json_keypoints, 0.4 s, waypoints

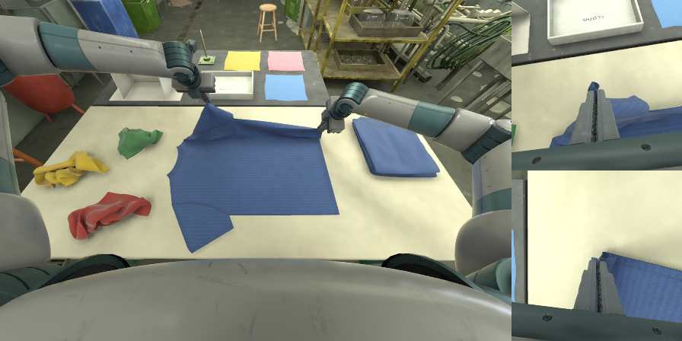R 702 -301 892, 42 0 -91, -91 0 -42, 4. L 744 198 1020, 57 -1 -82, -1 -100 0, 4. Base. Head 0 58. Camera 125 -1 1458, 53 0 -85, 0 -100 0
{"right": {"points": [651.7, -301.1, 1001.1, 713.3, -301.4, 897.4, 691.6, -301.3, 887.3]}, "left": {"points": [674.6, 199.0, 1118.4, 743.4, 186.6, 1020.1, 743.6, 210.2, 1020.2]}, "base": [0.0, 0.0, 0.000], "head": [-0.002, 1.011]}

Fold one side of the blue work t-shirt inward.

{"right": {"points": [652.1, -302.5, 1000.8, 712.5, -302.8, 896.5, 692.9, -302.7, 887.4]}, "left": {"points": [674.7, 199.1, 1118.3, 743.4, 186.8, 1020.0, 743.7, 210.1, 1020.0]}, "base": [0.0, -0.1, 0.000]}
